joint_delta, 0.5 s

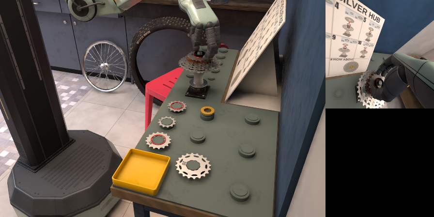R joints -20 25 93 -30 -94 44, 685 129 150, -2 -2 -100, 84 -54 0, 49, tips 19 21 148, 31 86 150, 8 93 150, -14 52 68. Torso joints 697. Camera 1033 -659 530, -44 69 -57, 85 52 -3

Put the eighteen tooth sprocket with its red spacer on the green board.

R513518523506472466485t501512498i499494499m500492498r500500500
